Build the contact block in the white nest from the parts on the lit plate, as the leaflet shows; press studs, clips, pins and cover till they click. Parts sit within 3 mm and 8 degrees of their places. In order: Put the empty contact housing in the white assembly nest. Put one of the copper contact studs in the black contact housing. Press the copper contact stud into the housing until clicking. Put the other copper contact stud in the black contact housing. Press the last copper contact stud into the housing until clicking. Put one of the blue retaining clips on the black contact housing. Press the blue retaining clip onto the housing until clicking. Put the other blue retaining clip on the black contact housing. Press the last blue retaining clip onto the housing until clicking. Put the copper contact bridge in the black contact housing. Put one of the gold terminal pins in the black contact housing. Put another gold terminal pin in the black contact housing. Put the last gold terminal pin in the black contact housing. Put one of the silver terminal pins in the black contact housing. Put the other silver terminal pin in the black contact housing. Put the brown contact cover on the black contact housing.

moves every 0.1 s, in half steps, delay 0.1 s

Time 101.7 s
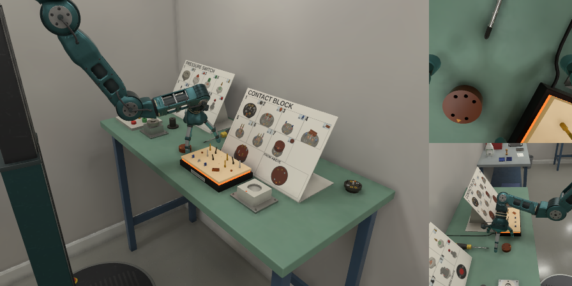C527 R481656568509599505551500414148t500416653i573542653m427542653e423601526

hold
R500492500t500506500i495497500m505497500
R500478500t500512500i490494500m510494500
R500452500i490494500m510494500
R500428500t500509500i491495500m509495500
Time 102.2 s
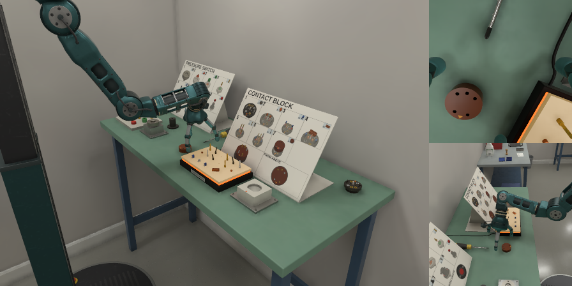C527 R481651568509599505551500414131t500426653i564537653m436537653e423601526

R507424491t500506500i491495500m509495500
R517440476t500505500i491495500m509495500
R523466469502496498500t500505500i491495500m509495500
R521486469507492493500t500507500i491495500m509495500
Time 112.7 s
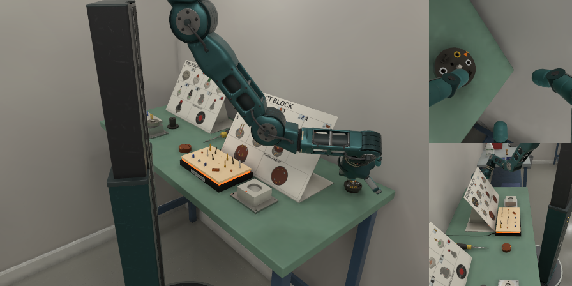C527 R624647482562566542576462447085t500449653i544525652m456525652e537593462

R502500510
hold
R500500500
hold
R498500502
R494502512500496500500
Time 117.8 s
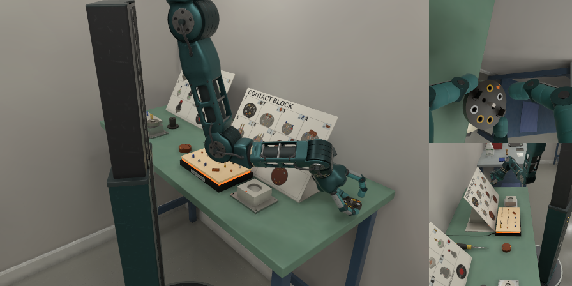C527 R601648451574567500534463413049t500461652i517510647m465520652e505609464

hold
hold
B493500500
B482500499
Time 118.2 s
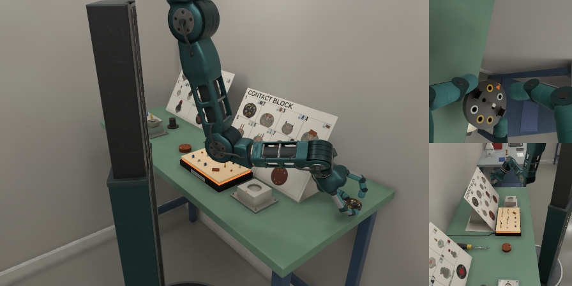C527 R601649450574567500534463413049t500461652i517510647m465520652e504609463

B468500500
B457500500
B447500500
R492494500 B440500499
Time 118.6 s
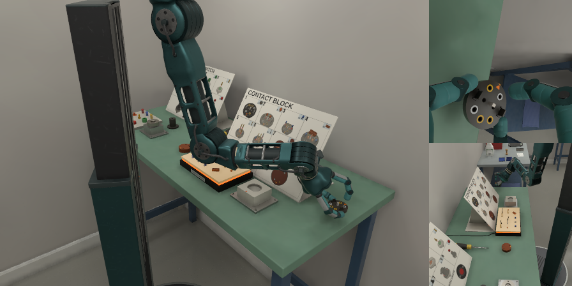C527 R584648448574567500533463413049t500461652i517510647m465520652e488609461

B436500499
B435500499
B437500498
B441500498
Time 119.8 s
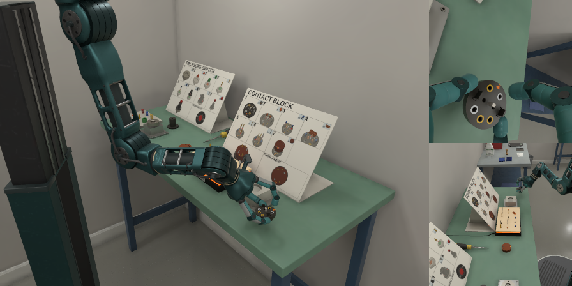C527 R538648442574567500533463413049t500461652i517510647m465520652e441609455

hold
Rm519490494
Rm519490494
Rm520490494
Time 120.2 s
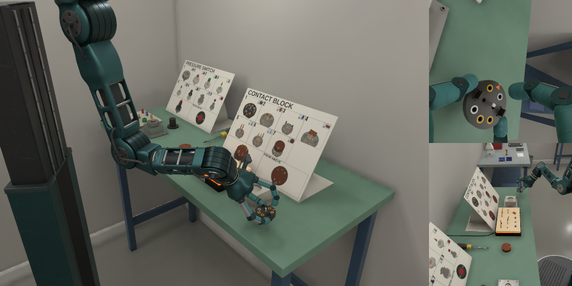C527 R537648441574567500533463413049t500461652i517510647m465520652e441609455

Rm520490494
Rm520490494
R498500500500502500500m520490494
R500500500501512504500m520490494
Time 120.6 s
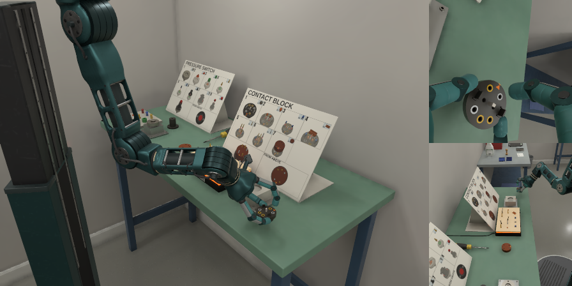C527 R537648441574567499532463413049t500461652i517510647m466520652e441609456

R504504499502524510500m520490494
R506506499505530511500m520490494
R506508499505534511500m520490494
R505506497502536510500m520491494
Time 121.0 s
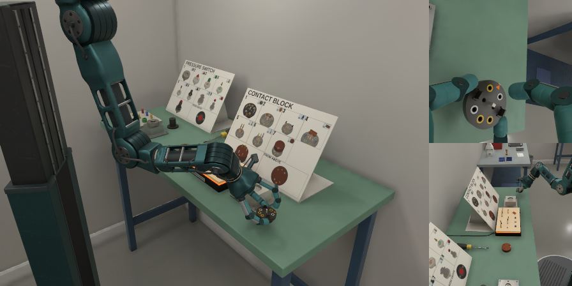C527 R538650441568573487517467407049t500461652i517510647m466520652e441609457

R505506497502536508500t500514497m520491494
R505506497501536506500m520491494
R506508499499536504500m520491494
R506508499497536505500m520491494
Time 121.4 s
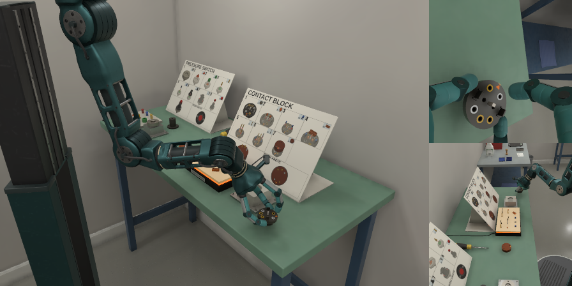C527 R539651439558576470493468405049t500461652i517510647m466520652e441609459

R506508499499536502500m520491494
R506506499498536500500m520491494
R505508497496536499500m520491494
R505508497495536497500m520491494
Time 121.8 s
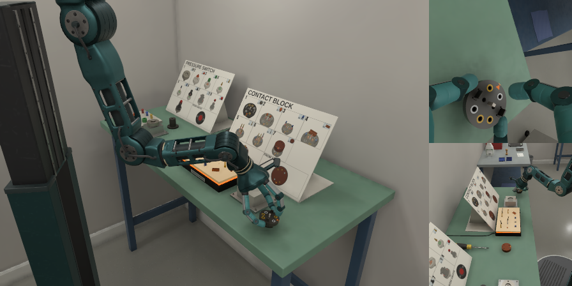C527 R540653438547576454469466411049t500461652i517510647m466520652e443609461

R504510499493536496500t500515496m520491494
R504510499492536494500m520491494
R504510499492536494500m520491494
R504510499492534492500m520491494
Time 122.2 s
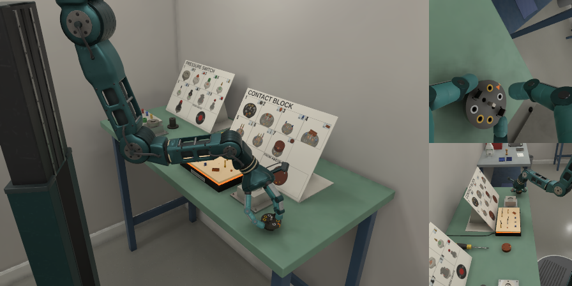C527 R541655437535571439445463425049t500461652i517510647m466520652e445608463

R504510501489532490500m520491494
R502510501492522494500m520491494
R500510502m520491494
R498508500m520491494
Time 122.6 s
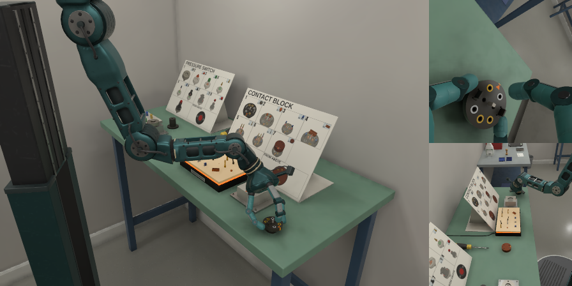C527 R541657437528567431432462437049t500461652i517510647m466520652e447608465

Rm520491494
Rm520491494
Rm520491494
Rt500512497m516493495
Rt500504499m506497499
Rt500499500m499500500
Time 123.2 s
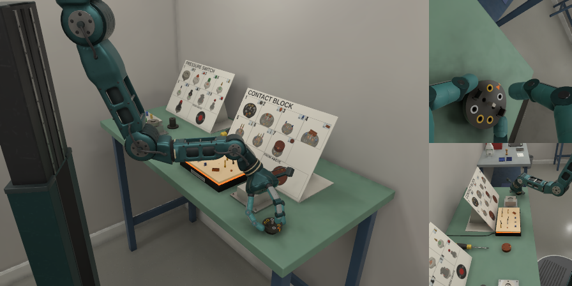C527 R541658437528567431432462436049t500461652i517510647m465520652e447608465

Rt500499500i501501500
R500500500t500498500i502501500m499501500
Rt500498500i503502500m498501500
Rt500495500i507504502m496502500
Rt500490500i519511504m490506500
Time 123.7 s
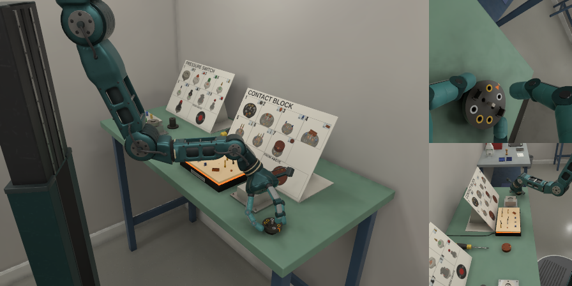C527 R541658437528567431433463436055t500458653i519511647m463521652e447608465

Rt500492500i520512504m492504500
Rt500496500i517510503m496502500
Ri510506502
Ri505503501m501499500
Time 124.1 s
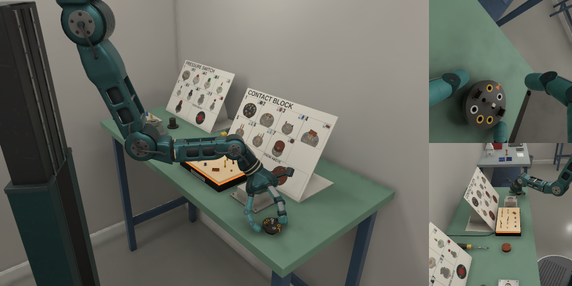C527 R541658437528567431433463436082t500449653i539523652m456526652e447608465

hold
R500500500500492500500
R500500500500484498500
R500500498500474498500
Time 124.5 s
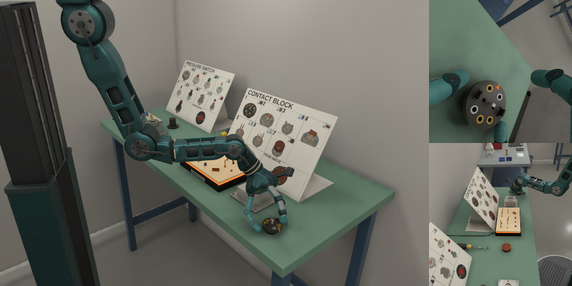C527 R541658438531567432435463434083t500450653i542524653m456525653e445608465

R500498498498466499500
R498500500498462499500
R500500500498462499500
R500500500497462497500
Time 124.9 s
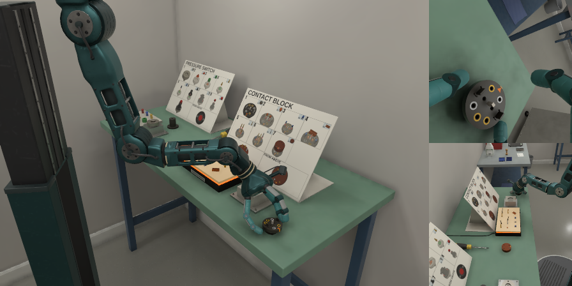C527 R541658438547565441452462421083t500450653i542525652m456525653e439609463

R500498500497462497500
R500500500498462499500
R500500500498462499500
R500500500499462496500
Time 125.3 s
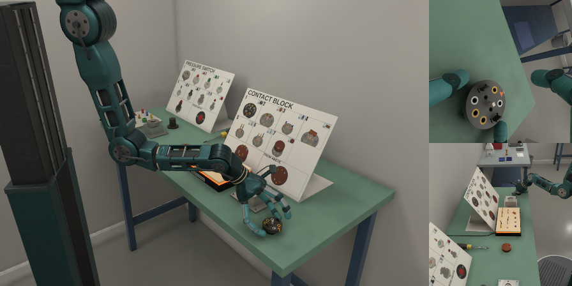C527 R542657438563564455475461411083t500450653i542525652m456525653e436610462

R500500500499462496500
R500500498498462499500
R500500498498462499500
R500500500500462498500
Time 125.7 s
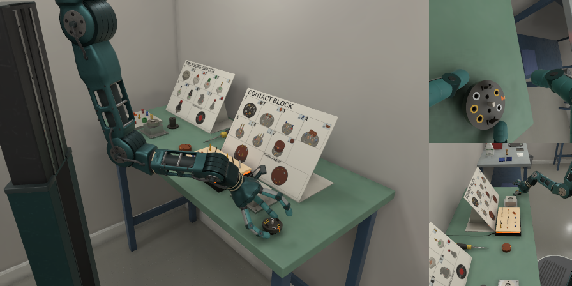C527 R542657439574562473500461408083t500450653i542525652m456525653e437610459

R500498500499462496500
R500500498499462496500
R500500498500462498500
R500500500500462498500
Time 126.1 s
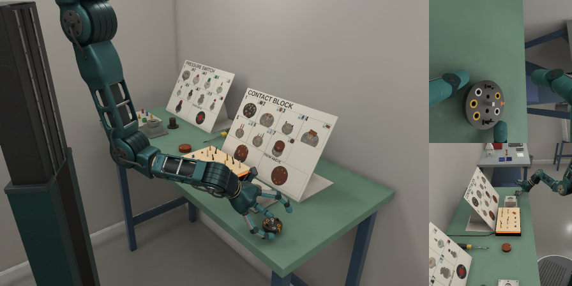C527 R542657439580560495524460412083t500450653i542525652m456525653e442608455

R500498500500462498500
R500500498501462498500
R500500498501464498500
R500500498501470498500
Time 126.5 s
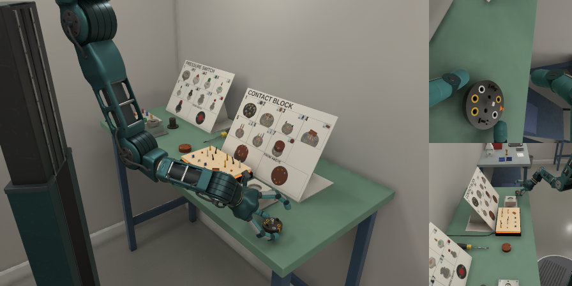C527 R542657440580558518547459422083t500450653i542525652m456525653e449605448

R500500500500478500500
R500500500500488500500
hold
hold
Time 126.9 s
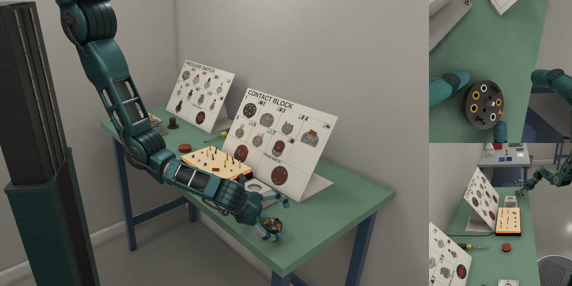C527 R541657440577557529557459429083t500450653i542525652m456525653e453603445

Rt500502500i498499500m502499500
Rt500508500i493496500m507496500
Rt500512500i490494500m510494500
Rt500512500i490494500m510494500
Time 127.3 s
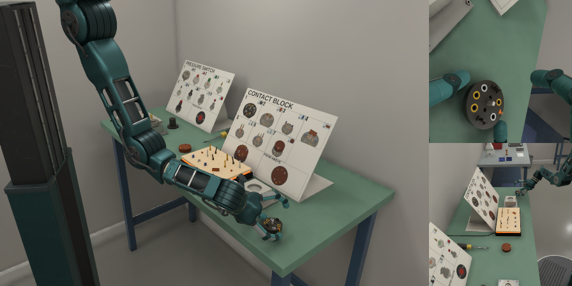C527 R541657440577557529557459429075t500454653i539523653m460523653e453603445

Ri494497500
Rt500503499i496498499m505497499
Rt500508497i491495497m512493496
Rt500513496i486492495m518490494
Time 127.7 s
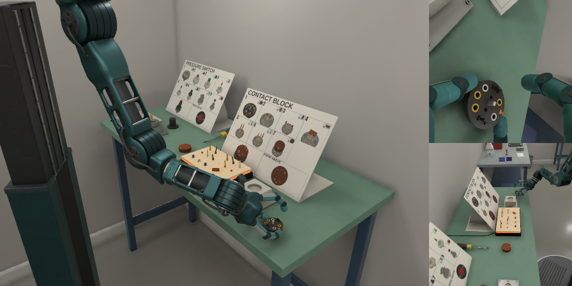C527 R541657440577557529557459429062t500460653i531518652m464521653e453603446

hold
Rt500516496i490494497m519489495
Ri495497499
hold
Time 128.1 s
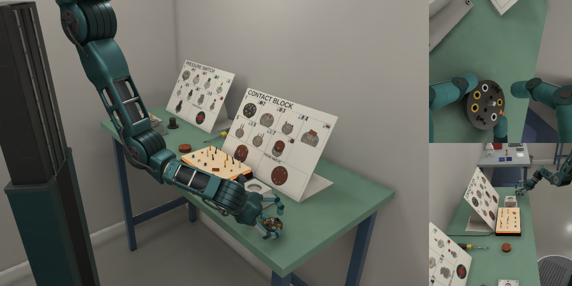C527 R542657440577557529557459428050t500461652i518510648m465520652e453603446

hold
R500488500499500502500
R500478502499504506500
R500474508501514514500
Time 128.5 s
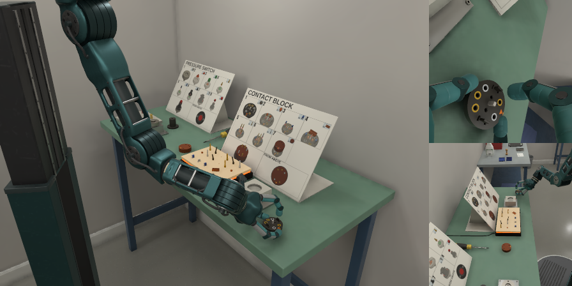C527 R542656440576558528557459429048t500461652i516509648m465520653e452604446

R498476517501522520500
R495478524502526524500
R492482527502528524500
R493484529501530522500
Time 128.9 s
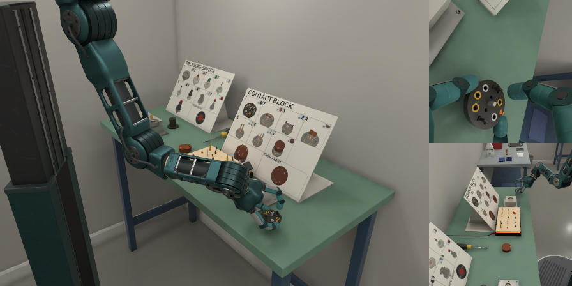C527 R541651443570569517550468419048t500461652i516509648m465520653e450605451

R493488531501530520500
R495488530500532516500
R493490531500532516500
R492490533497534515500
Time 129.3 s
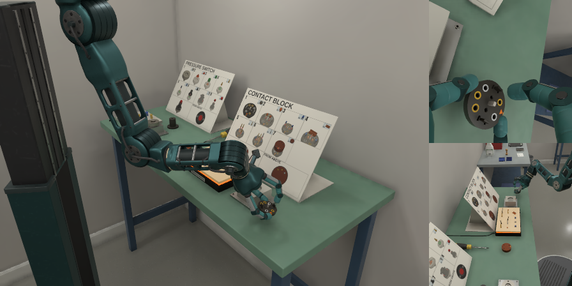C527 R539649449562579501534475410048t500461652i516509648m465520653e448607456

R492490533497534511500
R492490533494534510500
R493490532494536508500
R493490532493536506500
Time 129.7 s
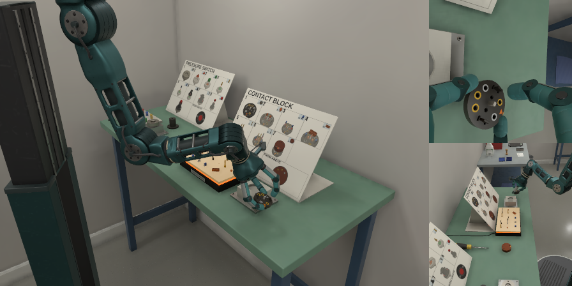C527 R537647455553583484513473404048t500461652i516509648m465520653e446608461

R493490532493536504500
R493490532490536500500
R491492531489534498500
R491492531488534495500
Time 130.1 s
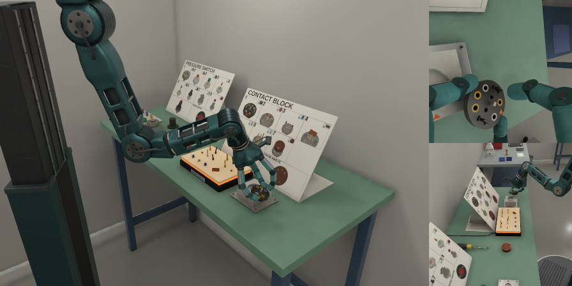C527 R536645462545583466488467406048t500461652i516509648m465520653e444608465

R491492531488534493500
R492490533487534491500
R492490533487532489500
R493492532487530487500
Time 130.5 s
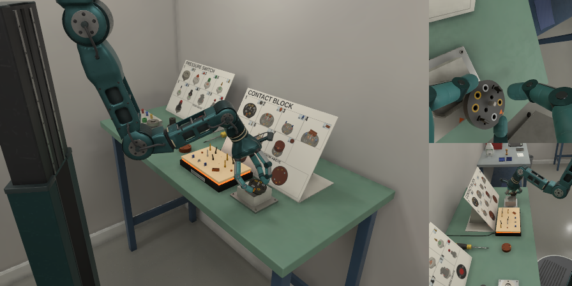C527 R534643468538576448464461416048t500461652i516509648m465520653e443609470

R493494531486530485500
R493492531485528481500
R493492531485526481500
R492492527485522481500
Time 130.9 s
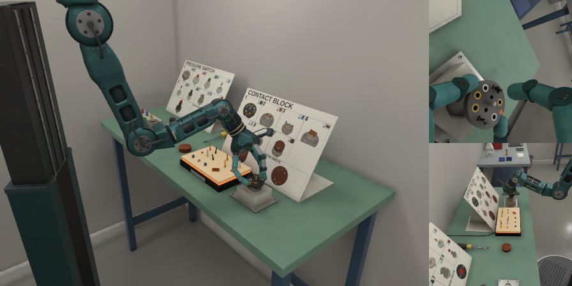C527 R532641474534566433442458430048t500461652i516509648m465520653e443608475

R495494522488518484500
R497498511494510491500
hold
hold
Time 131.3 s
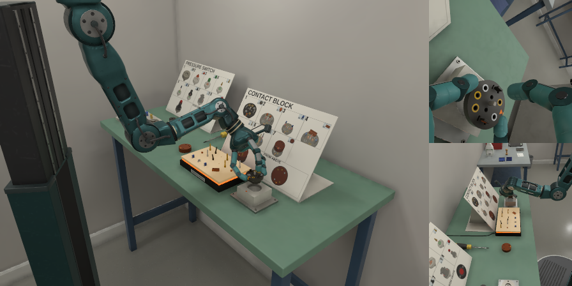C527 R531640478532558425431459440048t500461652i516509648m465520653e444607478

hold
hold
R501512496499502502500
R502524491
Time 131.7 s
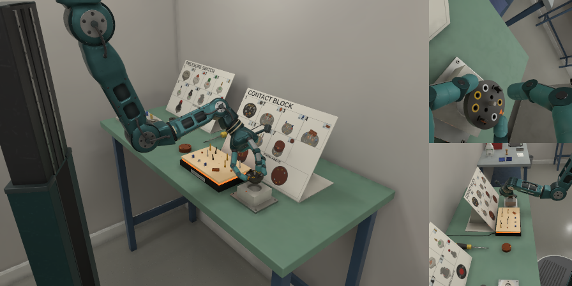C527 R531640477532558425431459440048t500461652i516509648m465520653e444607478

R502528491500502502500i501500500m520490494
R501524496
R501518498
R500512500
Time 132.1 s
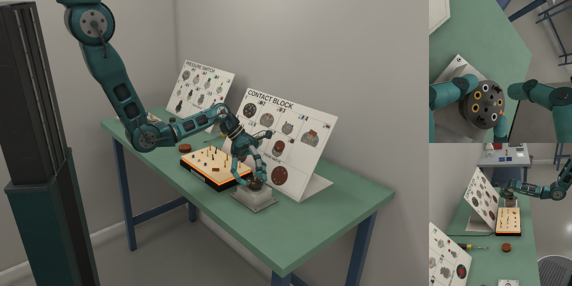C527 R532645476530558424431458441049t500461652i516509648m465520653e445607477

R497506505
R496504509
R499504502
R501502496
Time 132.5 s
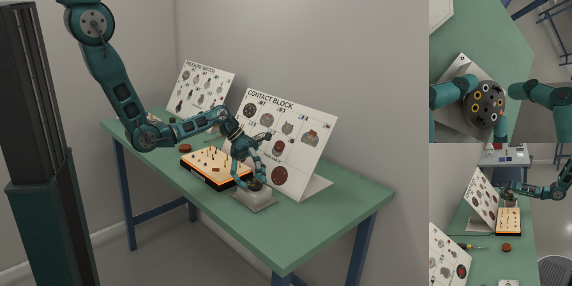C527 R531647477530558424431458441049t500461652i516509648m465520653e444607478

R501506496
R500508500
Rt500514497m520490494
R500502500m520490494
